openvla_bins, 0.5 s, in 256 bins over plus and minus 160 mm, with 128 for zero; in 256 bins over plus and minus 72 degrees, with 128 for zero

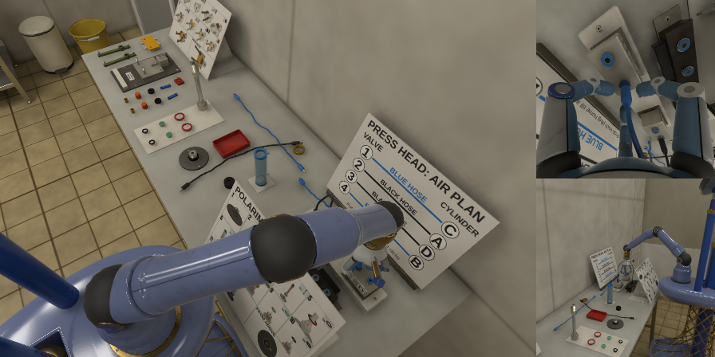R 246 230 928, 0 58 81, -90 -36 26, 33, tips 0 -25 133, 21 12 132, -21 12 132. Base. Camera 982, 0 -59 -81

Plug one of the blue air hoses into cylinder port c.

129 130 127 128 128 128 43 128 133 128 125 126 128 131 126 128 128 128 128
